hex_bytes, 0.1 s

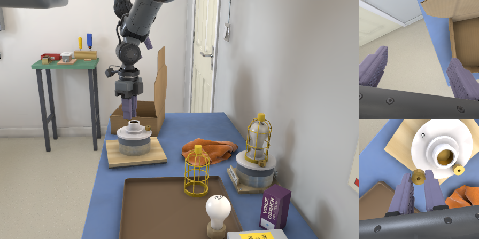R -158 375 1045, 0 100 0, 41 0 91, 21. L -160 241 1553, 42 90 13, -39 31 -87, 94. Base. Camera 549, 1 35 94, 100 -3 0

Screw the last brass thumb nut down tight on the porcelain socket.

89484587F802802774E0A800800800800800800000800800800
